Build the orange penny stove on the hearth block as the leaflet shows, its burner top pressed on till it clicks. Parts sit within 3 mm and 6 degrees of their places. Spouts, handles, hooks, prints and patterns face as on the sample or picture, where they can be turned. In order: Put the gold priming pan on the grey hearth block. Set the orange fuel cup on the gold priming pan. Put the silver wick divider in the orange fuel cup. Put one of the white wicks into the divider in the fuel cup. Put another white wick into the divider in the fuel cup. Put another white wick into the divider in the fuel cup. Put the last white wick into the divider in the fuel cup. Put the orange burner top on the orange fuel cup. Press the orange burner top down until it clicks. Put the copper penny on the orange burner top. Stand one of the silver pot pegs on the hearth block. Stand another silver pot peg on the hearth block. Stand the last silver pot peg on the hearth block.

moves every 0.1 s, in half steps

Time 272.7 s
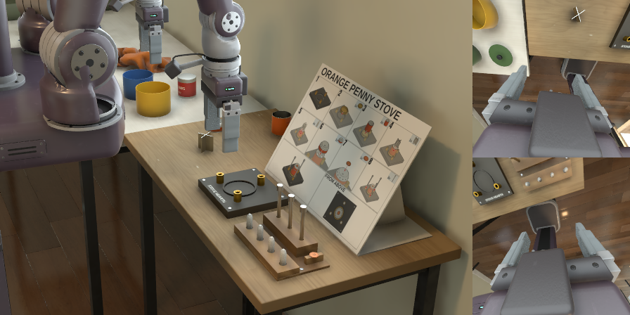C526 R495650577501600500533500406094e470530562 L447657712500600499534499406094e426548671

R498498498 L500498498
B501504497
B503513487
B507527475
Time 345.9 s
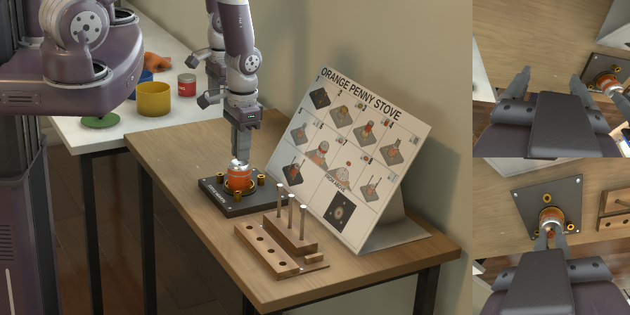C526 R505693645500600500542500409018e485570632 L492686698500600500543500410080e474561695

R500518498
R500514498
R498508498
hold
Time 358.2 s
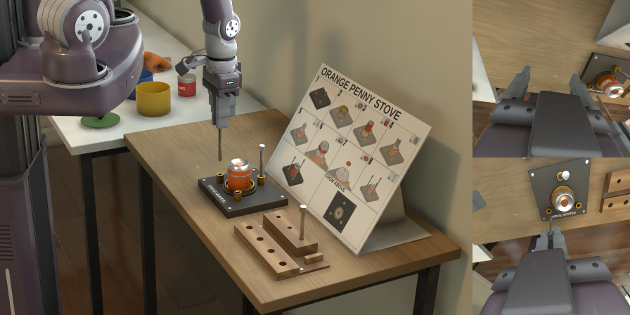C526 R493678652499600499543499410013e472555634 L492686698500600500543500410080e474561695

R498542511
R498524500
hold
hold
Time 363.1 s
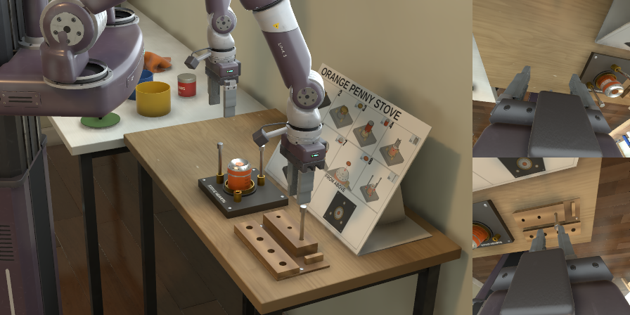C526 R536689588499600501542501409028e498572591 L492686698500600500543500410080e474561695

R514530477 L498498500
R503526493
R500520498
hold
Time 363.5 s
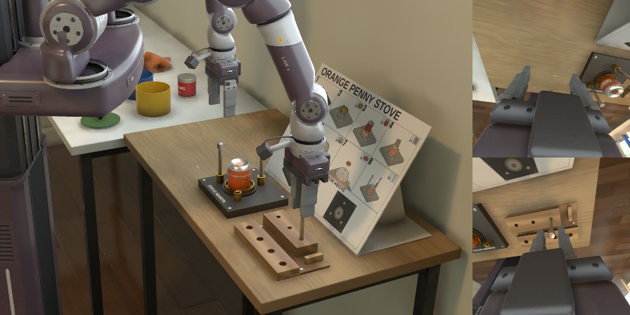C526 R537694586500600500542500409028e500578589 L492686698500600500543500410080e474561695

hold
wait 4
R498498502
R498498502500500500480
hold
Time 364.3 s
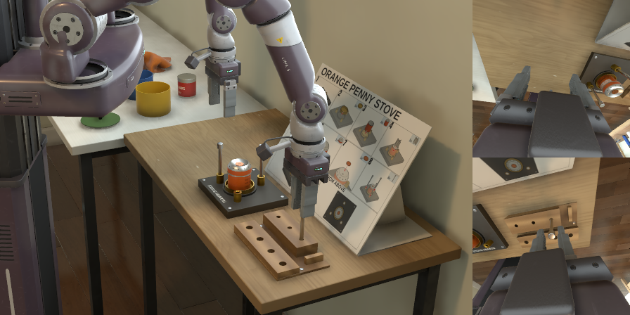C526 R537694586500600500542500409014e500578589 L492686698500600500543500410080e474561695

hold
hold
R498496500
R498484500
R498472500
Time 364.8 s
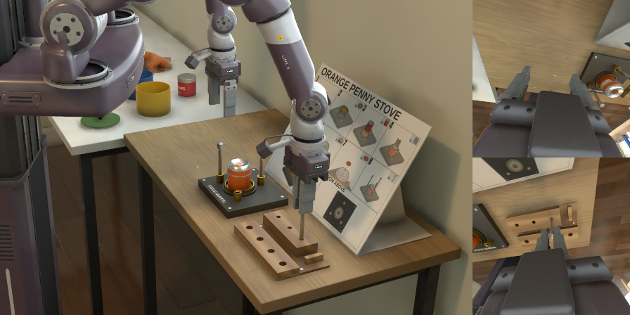C526 R537692586500600500542500409013e500577589 L492686698500600500543500410080e474561695

R498458500
R496448503
R486446515
R474452533
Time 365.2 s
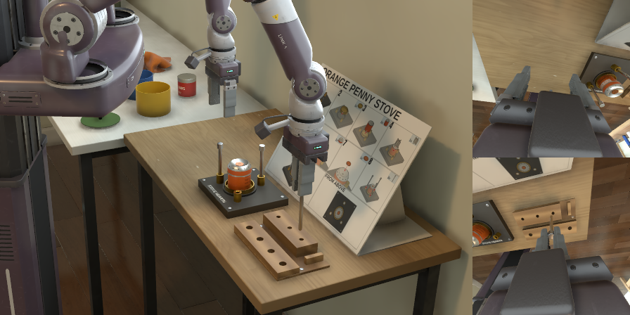C526 R535682589500600500542500409013e497568590 L492686698500600500543500410080e474561695

R455462557
R441474576
R434482585
R432488586
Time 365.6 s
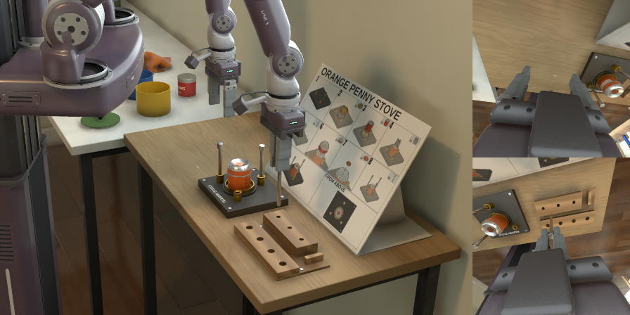C526 R523677605500600500542499409013e491560600 L492686698500600500543500410080e474561695

R432494586
R433496587
R434500583
R437504579
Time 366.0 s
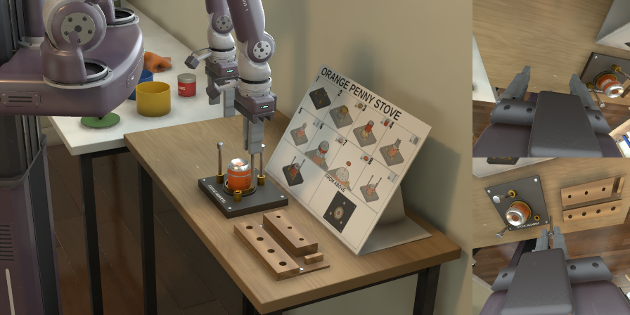C526 R510677623500600500542500409013e485556612 L492686698500600500543500410080e474561695

R449514564
R464520545
R482524524
R493522507
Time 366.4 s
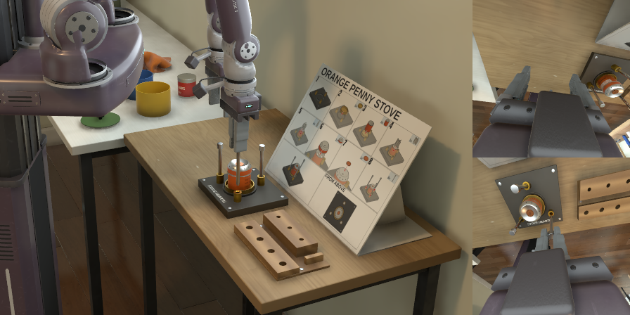C526 R504681631500600500542500409013e482558621 L492686698500600500543500410080e474561695

R498512500
R498504498
hold
hold
hold
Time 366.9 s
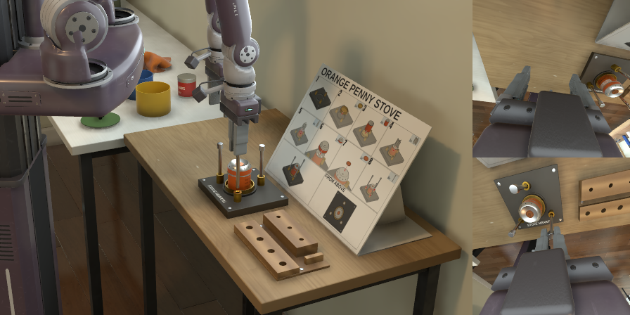C526 R504683631500600500542500409013e483560621 L492686698500600500543500410080e474561695

hold
hold
R498508498
R498518498
R498526498
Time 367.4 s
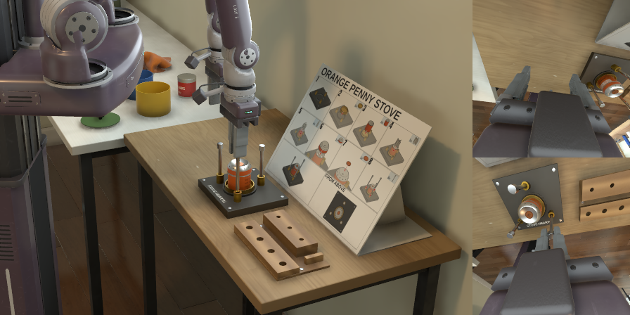C526 R504685631500600500542500409013e484561621 L492686698500600500543500410080e474561695

R498528498
R498524498
R498520498
R498510498
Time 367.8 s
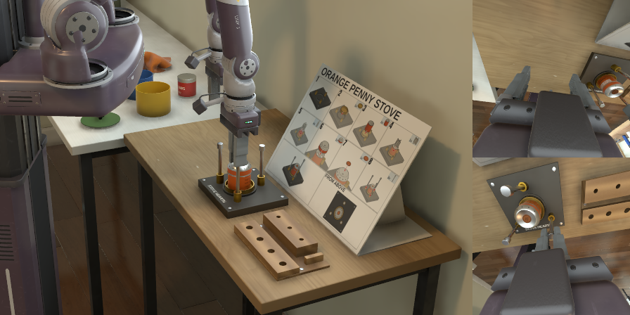C526 R504690631500600500542500409013e486566622 L492686698500600500543500410080e474561695

hold
hold
R498498498500500500515
hold
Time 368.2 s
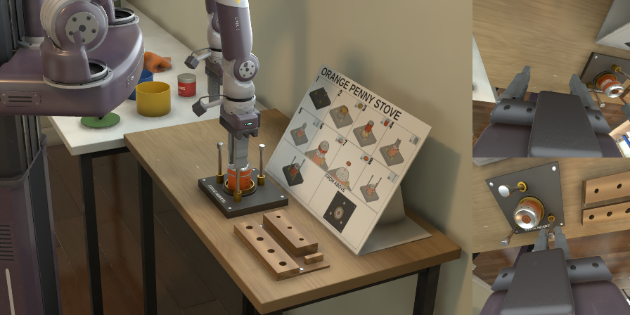C526 R504691631500600500542500409028e486567622 L492686698500600500543500410080e474561695

hold
hold
hold
R498488500
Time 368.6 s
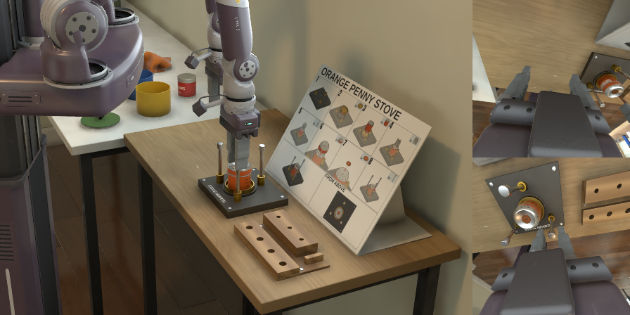C526 R504691631500600500542500409028e486567622 L492686698500600500543500410080e474561695

R498474498500500500540
R501456492500500500540
R503442481500500500540
R507434458500500500523
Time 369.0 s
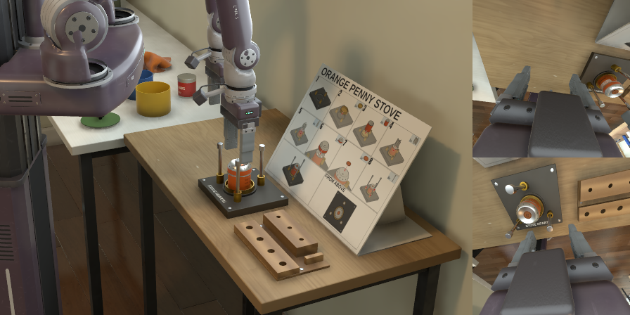C526 R504682629500600500542500409068e483559620 L492686698500600500543500410080e474561695

R511434437
R513442428
R511454429498498500500
R509470439
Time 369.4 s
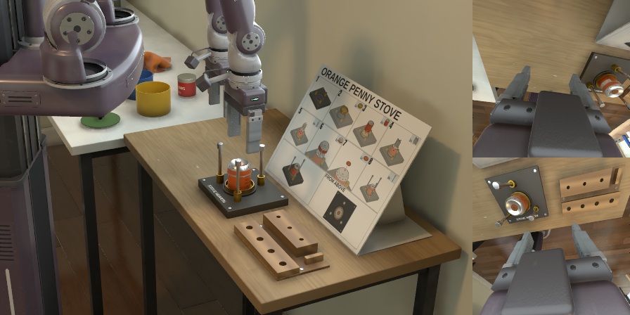C526 R507670616500600501542501409080e480549608 L492686698500600500543500410080e474561695

R507486452
R505502473
R502510487
R499508496
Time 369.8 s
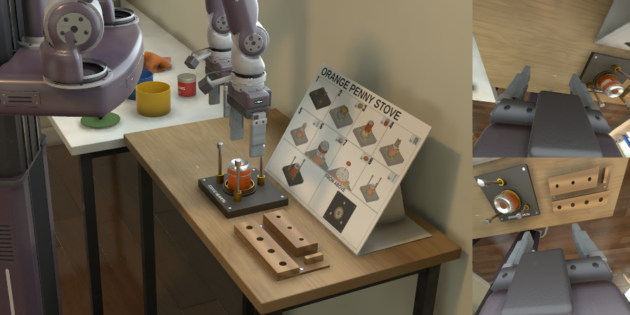C526 R508670609500600500543500410080e481549604 L492686698500600500543500410080e474561695

hold
hold
hold
hold
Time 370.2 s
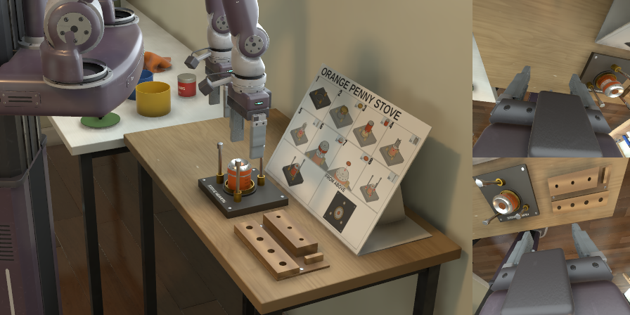C526 R508670609500600500543500410080e481549604 L492686698500600500543500410080e474561695

hold
hold
hold
hold
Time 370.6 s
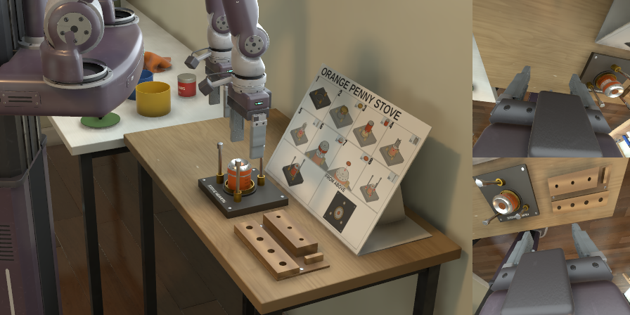C526 R508670609500600500543500410080e481549604 L492686698500600500543500410080e474561695

done
